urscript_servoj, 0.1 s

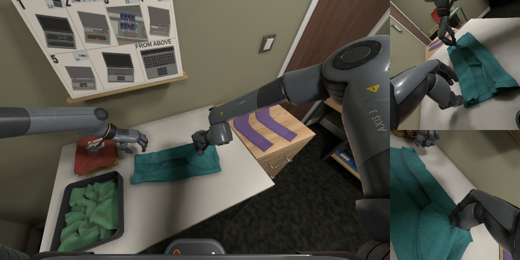R joints 101 39 -123 96 -124 20 -107, 525 -21 49, -2 -2 -100, 81 58 -3, 0, tips 16 39 124, 24 48 124, 6 49 126, -13 48 121. L joints 83 83 -110 107 141 -30 -71, 501 267 77, 1 -3 -100, -32 95 -3, 38, tips 17 -20 123, 26 -73 125, 6 -74 125, -15 -74 121. Torso joints 737. Base. Head 0 49. Camera 128 0 639, 66 0 -75, 0 -100 0
servoj([1.7711, 0.6811, -2.1520, 1.6709, -2.1702, 0.3466, -1.8678]) # right
rq_move(255) # right
set_thumb([0.016, 0.039, 0.124]) # right
set_index([0.024, 0.048, 0.124]) # right
set_middle([0.006, 0.049, 0.126]) # right
set_ring([-0.013, 0.048, 0.121]) # right
servoj([1.4560, 1.4553, -1.9162, 1.8639, 2.4523, -0.5250, -1.2400]) # left
rq_move(155) # left
set_thumb([0.017, -0.020, 0.123]) # left
set_index([0.026, -0.073, 0.125]) # left
set_middle([0.006, -0.074, 0.125]) # left
set_ring([-0.015, -0.074, 0.121]) # left
set_torso([0.737])
set_base([0.000, 0.000, 0.0000])
set_head([0.0001, 0.8494])

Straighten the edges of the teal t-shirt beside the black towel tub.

servoj([1.7773, 0.6730, -2.1585, 1.6609, -2.1542, 0.3392, -1.8750]) # right
set_thumb([0.022, 0.076, 0.105]) # right
set_index([0.022, 0.028, 0.114]) # right
set_middle([0.006, 0.037, 0.119]) # right
set_ring([-0.013, 0.047, 0.120]) # right
set_thumb([0.017, -0.019, 0.123]) # left
set_ring([-0.015, -0.073, 0.121]) # left
set_base([0.000, 0.000, -0.0003])
